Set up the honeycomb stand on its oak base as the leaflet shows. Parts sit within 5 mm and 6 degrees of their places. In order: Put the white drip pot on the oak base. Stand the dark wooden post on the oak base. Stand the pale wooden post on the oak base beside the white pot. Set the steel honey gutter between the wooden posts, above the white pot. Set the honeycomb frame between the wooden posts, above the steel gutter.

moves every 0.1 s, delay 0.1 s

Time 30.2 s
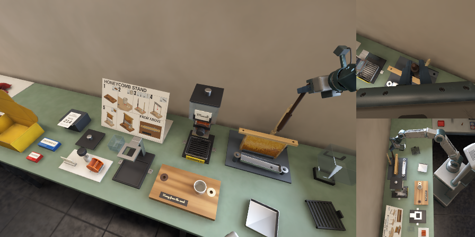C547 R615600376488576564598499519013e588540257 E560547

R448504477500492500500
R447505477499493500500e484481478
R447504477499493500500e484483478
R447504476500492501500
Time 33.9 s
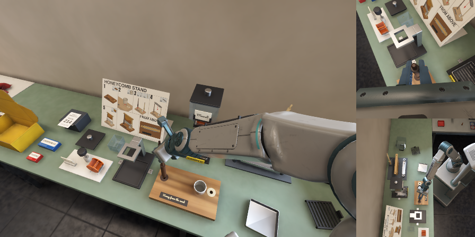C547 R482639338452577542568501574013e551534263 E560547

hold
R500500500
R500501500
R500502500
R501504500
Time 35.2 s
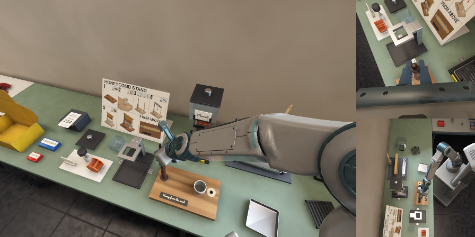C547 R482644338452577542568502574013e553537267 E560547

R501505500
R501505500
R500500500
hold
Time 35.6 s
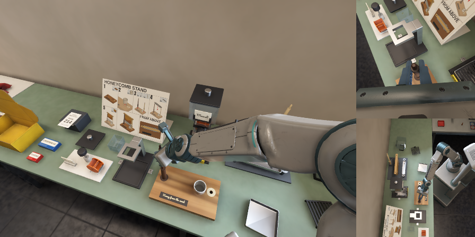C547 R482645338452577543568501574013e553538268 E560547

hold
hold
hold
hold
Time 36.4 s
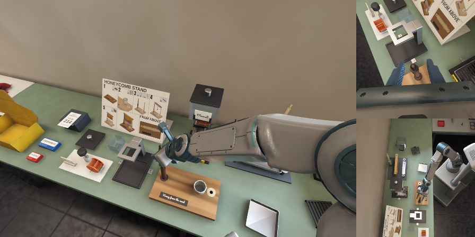C547 R482645338452577542568502573046e553537268 E560547

hold
hold
hold
hold
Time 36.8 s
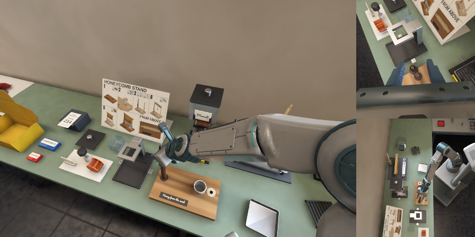C547 R482645338452577542568502573046e553537268 E560547

hold
hold
hold
hold
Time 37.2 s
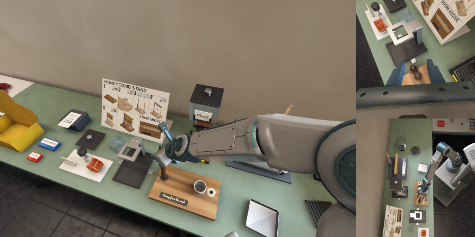C547 R482645338452577542568502573046e553537268 E560547

hold
hold
R501494499
R501488499
R501478499
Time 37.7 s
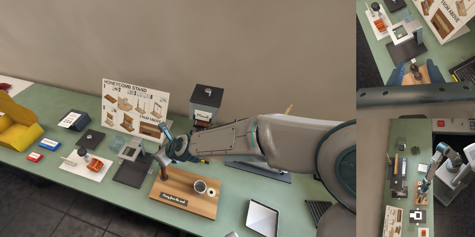C547 R482644337452577542568502574046e553536266 E560547

R501470499
R507464498500501500500
R516463496500502500500
R528469497500503500500
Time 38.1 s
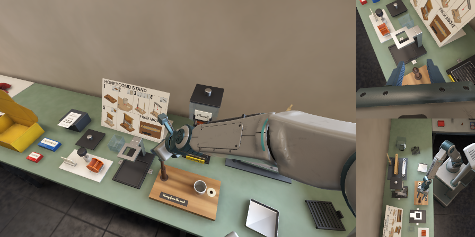C547 R484631337453577543568502573046e552529254 E560547

R538477499500505500500
R548487504500507500500
R553494508500508500500
R556498511500508500500
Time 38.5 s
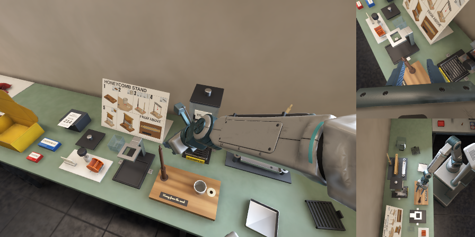C547 R500623337456577547574501567046e557526245 E560547

R556500512500508500500
R557500513500509500500e518501495
R557500513500509499500e517502497
R557500514500509499500
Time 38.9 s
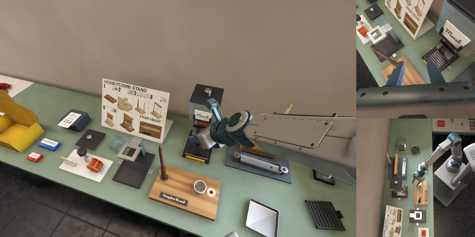C547 R526622343463577552582501557046e564526243 E560547

R556501515500509500500
R555502517500508500500
R555502518500508500500
R555502519500508499500
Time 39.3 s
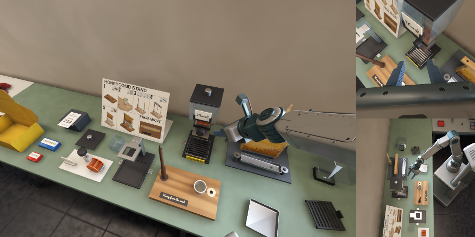C547 R546623349468577556588501548046e571528244 E560547

R555502519500509499500
R554502520500509500500
R554502520500508500500
R555502520500508499500
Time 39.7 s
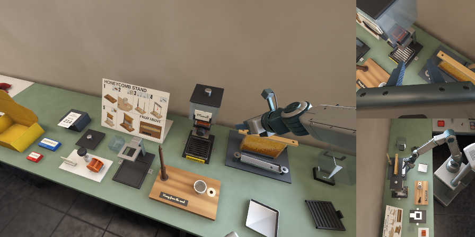C547 R569624357476577559593501537046e577532249 E560547

R555502519501508499500
R554502519501508500500
R554502519500508500500
R554502520500508499500
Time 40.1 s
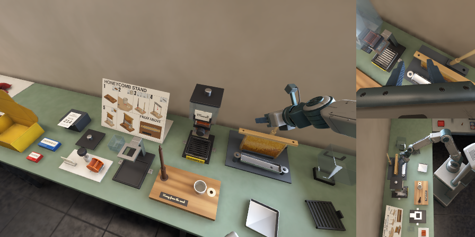C547 R592625365483577562597501526046e584537255 E560547

R553502520500509499500e517518516
R554502519500509499500e518519517
R555502519501508500500e517520518
R548501518501507500500e514520517
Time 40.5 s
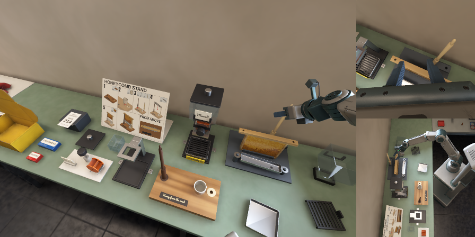C547 R614626373491577563599500514046e591545263 E560547

R541501515500506499500
R530500510500505499500
R519500506501503500500
R509500503501502500500
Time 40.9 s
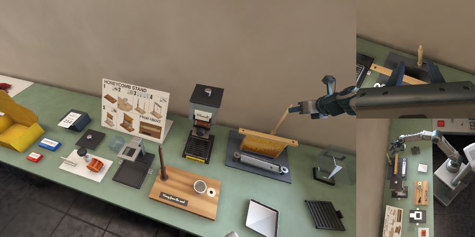C547 R630626378496577564600500507046e595552267 E560547

hold
hold
hold
R499504502
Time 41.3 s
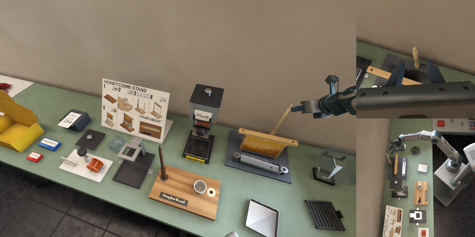C547 R631626379496577564600500506046e595552268 E560547

R499509506
R499517511
R499522514
R499527516
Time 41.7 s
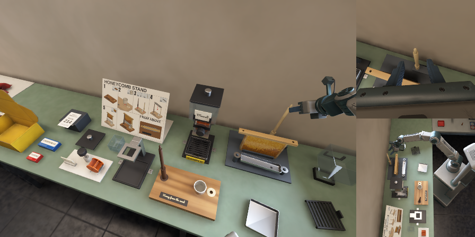C547 R631633383496577564600500506046e596556272 E560547

R499526517
R499523516
R499519514
R499514511
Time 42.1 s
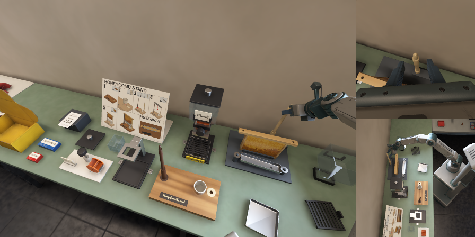C547 R630641389496577564600500505046e597564278 E560547

R499511509
R500507506
R499505503
R500501502
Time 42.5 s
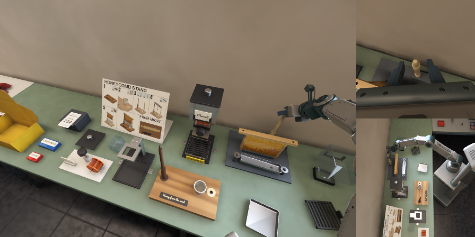C547 R630646392496577564600500505046e597568281 E560547

hold
R500500500
R499500499500500500460
R500500499500500500460
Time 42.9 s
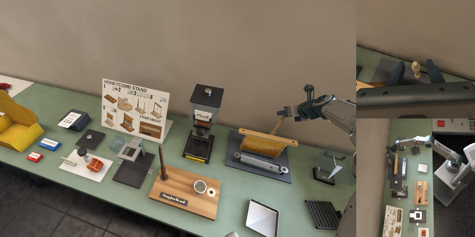C547 R630646393496577564600500505046e597568281 E560547

R500500500500500500460
R500500500500500500484
R500500500
hold
hold
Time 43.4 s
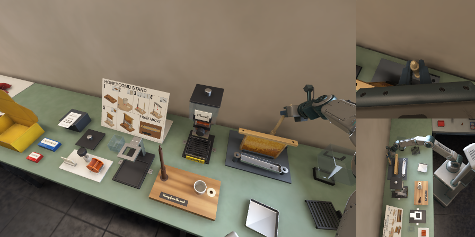C547 R630646393496577564600500505013e597568281 E560547

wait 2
R500496500
R500490500
R498479499500499500500
R496469498500498500500
R489460496500496500500
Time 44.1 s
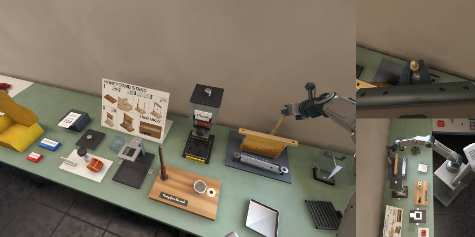C547 R630640392496577564600500506013e595565279 E560547

R482455494500494500500
R476451492500493500500
R473450491500492500500
R471450490500491500500
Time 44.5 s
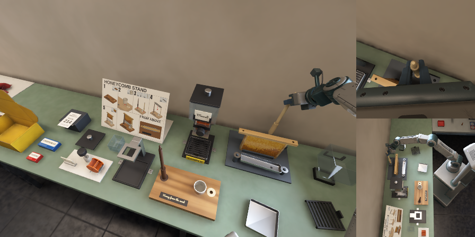C547 R622622390490577564599500515013e590555274 E560547

R470453489500490500500
R466460484500490500500
R462470478500490500500e489475476
R459484471500490500500e489474471
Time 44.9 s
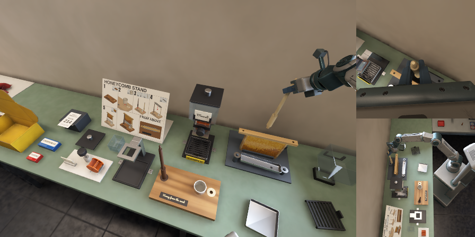C547 R608604384482577562596500528013e585545266 E560547

R459497466500490500500e489475470
R459509464499490500500e489477470
R459516463499490500500
R460520462499490500500
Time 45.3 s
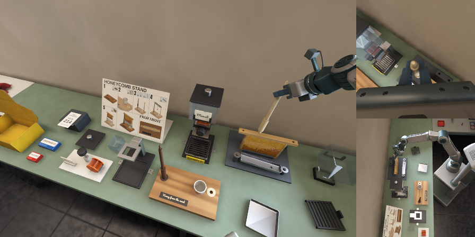C547 R591603371474577559591499541013e580535254 E560547

R461522461500491501500
R461522461500491501500
R461522461499490500500
R460521462499490500500
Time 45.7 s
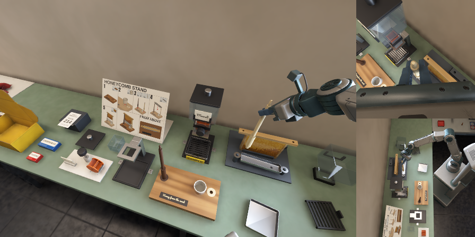C547 R574612355466576555585499553013e576529244 E560547

R460521462500490500500
R460521461500490500500
R461521461500490500500
R461521461499490500500
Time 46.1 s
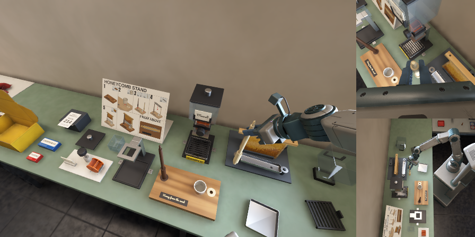C547 R558621339459577550576499564013e571526237 E560547

R461521462499490501500
R463522463500491500500
R466523466500492500500
R474523474499493500500
